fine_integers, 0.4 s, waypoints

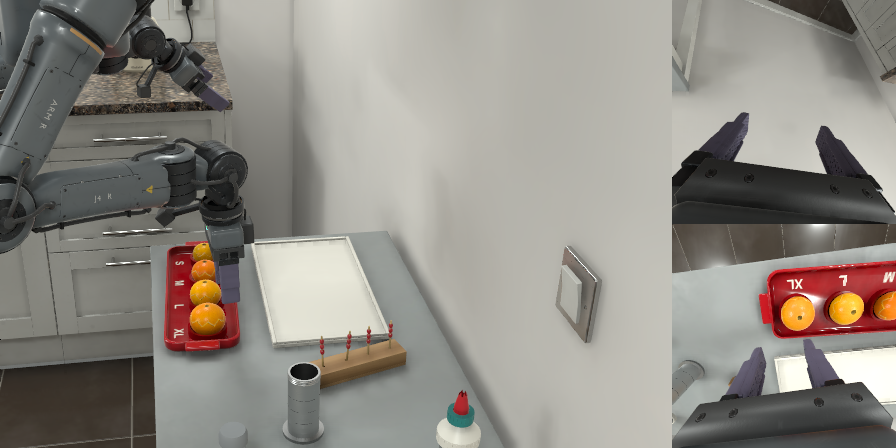R 192 -213 111, 4 0 -100, 21 98 1, 54. L 375 341 248, 73 18 -66, 2 96 28, 94. Base. Camera -244 -1402 854, 42 79 -45, 89 -46 3
19157,-21350,11083,3234,30860,34,5367,37487,34146,24779,1652,23130,3220,9400,0,0,0

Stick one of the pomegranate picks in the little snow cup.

27303,-34926,11086,7771,30417,-4,2511,37533,34174,24787,1651,23126,3221,9400,-14,-4,1
